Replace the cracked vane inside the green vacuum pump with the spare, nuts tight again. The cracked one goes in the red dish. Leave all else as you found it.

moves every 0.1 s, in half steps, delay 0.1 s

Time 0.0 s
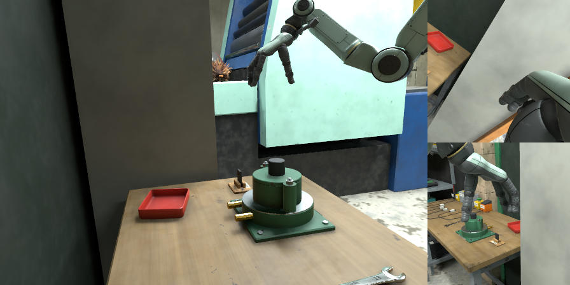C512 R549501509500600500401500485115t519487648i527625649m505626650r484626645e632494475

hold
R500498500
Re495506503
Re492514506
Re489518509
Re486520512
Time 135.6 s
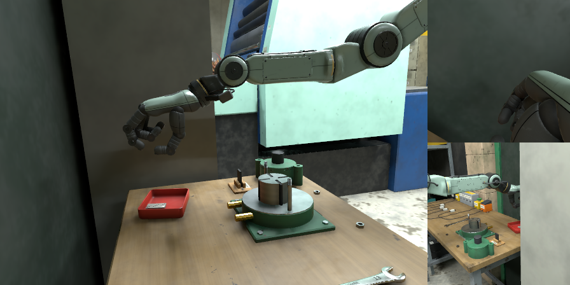C512 R459534407463593495408462487009t522536629i524576630m508552589r486549579e592481430

hold
hold
hold
R514500507501500497500i500499500
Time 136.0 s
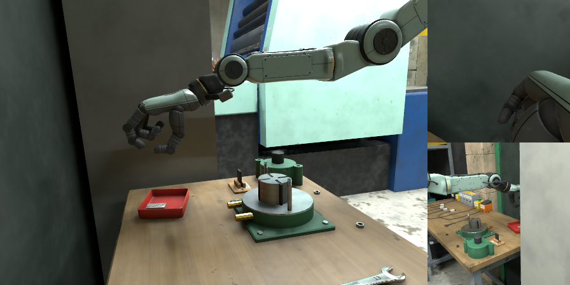C512 R459535407463593495408462487009t522536629i524576630m508552589r486549579e592482430

R530504516501498494500
R539508522501498494500t500503499i500497499m500500499r500500499
R542508523500500493500t500501500i500499500m500501500r500500501
R546510527501500490500
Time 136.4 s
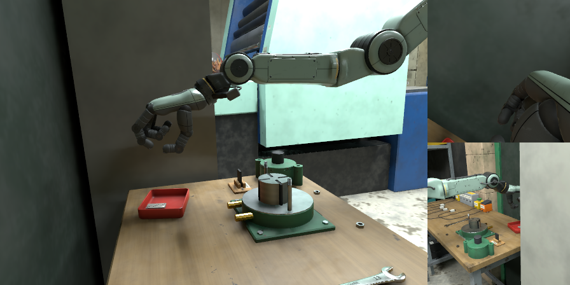C512 R466536411466594495407466486007t522538629i524575630m508552589r486549579e599491432

R551510531502498489500t500502499i500497499m500500499r500500499
R558512534503498486500t500499500i500499500m500500501r501500500
R566514538503498483500t500499500r501500500
R574516542504498481500t500502499i500497499m500500499r500500499
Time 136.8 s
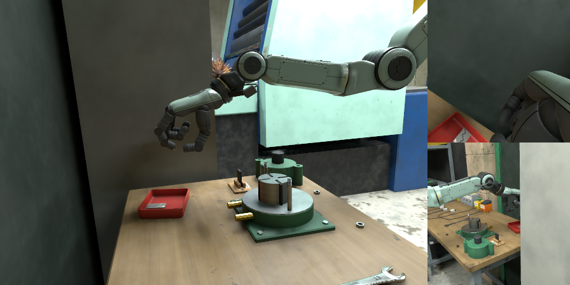C512 R479538418475597496405474484006t522538628i524573630m508552589r487549579e608500436

R581518547505498478500t500499500i500500501m500500501r499500500
R587520548503496476500t500502499i500498499m500500499r499500499
R588524550503496476500t500500501i500501501m500500501r500500501
R577526545504498481500i500501500
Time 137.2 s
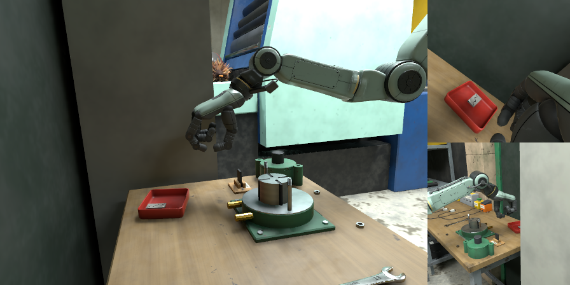C512 R498543428490599498402490482005t522539628i524573630m508552589r486549579e618508440

R563526537503498483500
R543526525502498489500
R523524513
R511516505501500497500
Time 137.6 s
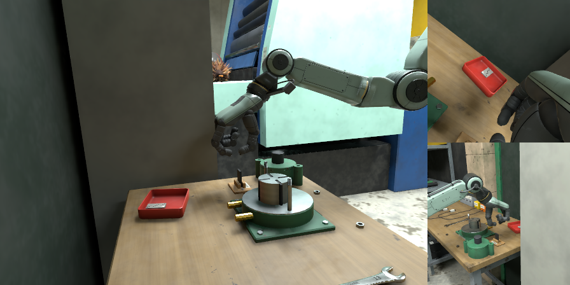C512 R510548434499600500402499480005t522539629i524574630m508552589r487549580e623511442

R501504502501500497500
hold
R500500500
R502504499
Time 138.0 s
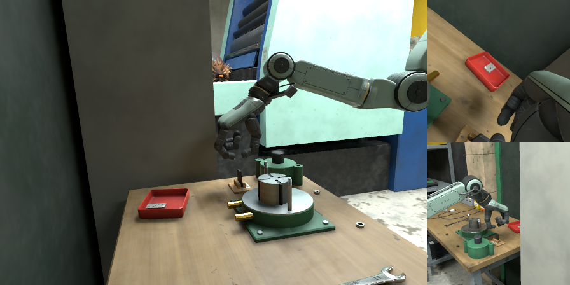C512 R511550435500600500402500480005t522539629i524574630m508552589r487549580e624511442

R502518492
R503534486
R502540489
R501536497
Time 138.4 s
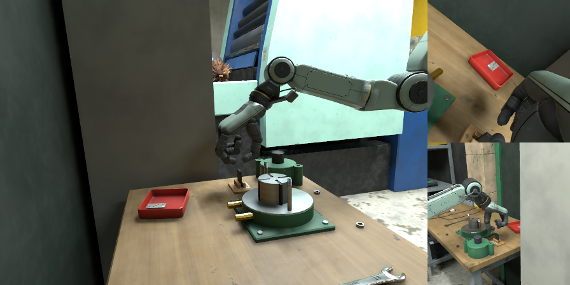C512 R512555433501600500402501480005t522539629i524574630m508552589r487549580e625512441

R500526500
R501516502t500502500i500498500
R501510502t500505500i501495500
hold
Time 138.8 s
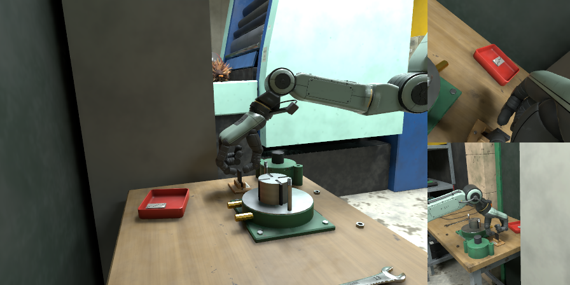C512 R512560433500600500402500480005t522539629i524573630m508552589r487549580e626512441

Rt500504500i501495500
Rt500503500i500495500
Rt500503500i500495500
Rt500504500i500495500
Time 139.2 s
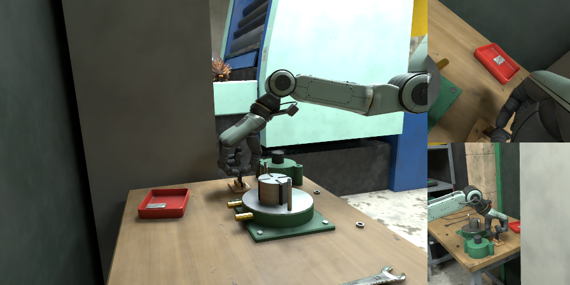C512 R512560433500600500402500480000t522545629i525567631m508552589r487549580e626513441

Rt500501499i500498499r500500499
R500490500t501504497i501496497m500500497r500500497
R500478500500498500500t501506495i501494495m500500496r500500496
R501452497500488500500t501506496
